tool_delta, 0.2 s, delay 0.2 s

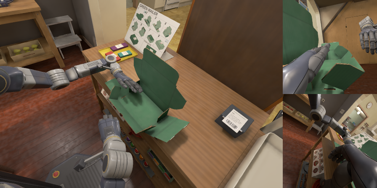R -111 564 241, -11 94 32, -33 -34 88, 60, tips 16 9 124, 21 85 125, 4 84 125, -12 85 122, -27 87 109. L -51 587 459, 11 64 -76, -74 56 37, 29, tips 55 -104 74, 27 -141 100, 4 -153 102, -17 -145 98, -40 -122 86. Base. Camera 1485, 6 77 63, 100 -7 0

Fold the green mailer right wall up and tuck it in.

R474498540500501500500t500500500i500500500m500500500r500500500l500500500 L497502506500504497501t500500500i500498496m500501501r500500500l500501502 B500500500
